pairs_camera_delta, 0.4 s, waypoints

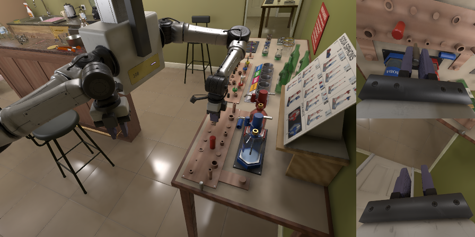R -177 39 581, 10 76 64, 98 -19 7, 23. L 173 -6 898, 10 76 65, 41 -62 67, 15. Base. Camera 751, -10 -76 -65

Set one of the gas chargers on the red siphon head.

R: position x=+0 y=+0 z=+0 | L: position x=+102 y=-67 z=-79 rotation rx=+0.1 ry=+0.0 rz=-0.1 grip=-2 | base forward=+0 left=+0 turn_left=+0.0
